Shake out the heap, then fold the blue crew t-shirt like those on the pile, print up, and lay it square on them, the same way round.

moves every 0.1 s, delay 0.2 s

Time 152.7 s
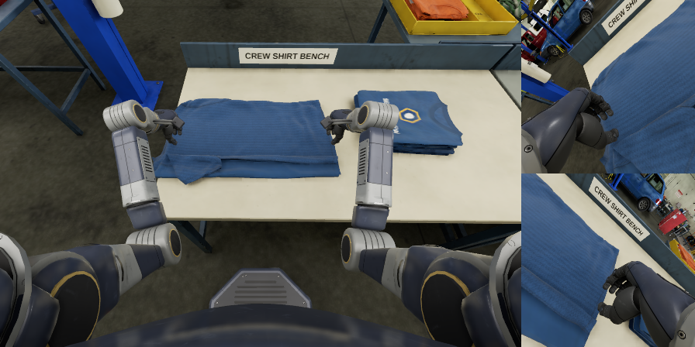C560 R562646374499600500492500600026t515526624i521567625m504567625r488567622l472569609e560626278 L432646374500600500492500400025t515473624i521433625m504433625r488433622l473431610e445625280 E500560

R500500499
hold
L500499499500501500500t500504500i500496500m500496500r500495500l500495500
L501499496501504501500t500513500i500488500m500487500r500489500l500488500
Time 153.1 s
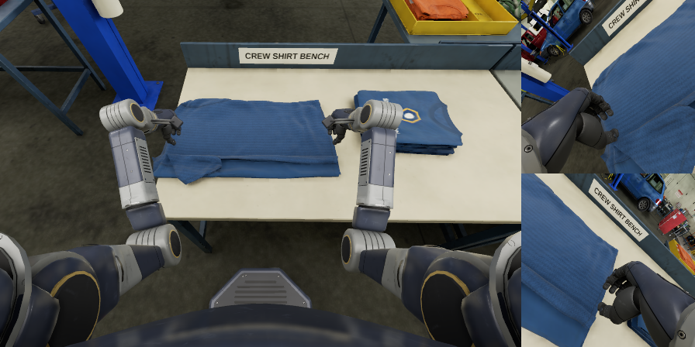C560 R563644373499600500492500600026t515526624i521567625m504567625r488567622l472569609e560626277 L432644373500600500492500400025t515473624i521433625m504433625r488433622l473431610e445625279 E500560

R500499499 L502499493502507501500t500514500i500486500m500486500r500488500
L503500490503510501500r500490500l500491499
L503500488503513502500l500495500
L503501487503514502500l500497500
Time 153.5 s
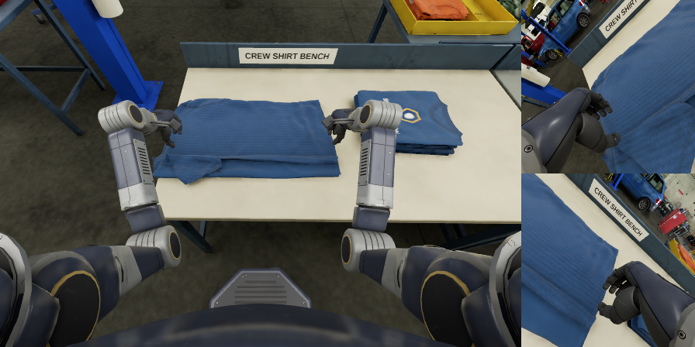C560 R563644373499600500492500600026t515526624i521567625m504567625r488567622l472569609e560626277 L432644372499600501486501401046t515483624i521423626m504422625r487423622l473421610e445625278 E500560

L503501487503514502500
L504501486503514502500
L504501487503514501500
L503502488503514501500
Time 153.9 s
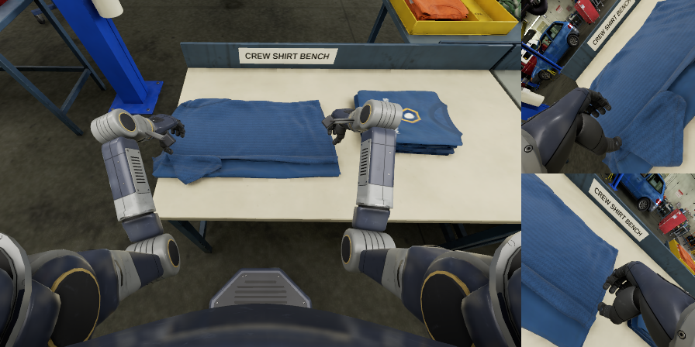C560 R563644373499600500492500600026t515526624i521567625m504567625r488567622l472569609e560626278 L434645367497600507466505406054t515488624i521418625m504419625r487418622l472416609e445627274 E500560

L503502488504514502500
L503503487504514502500
L503502488503514502500
L503503488503514502500
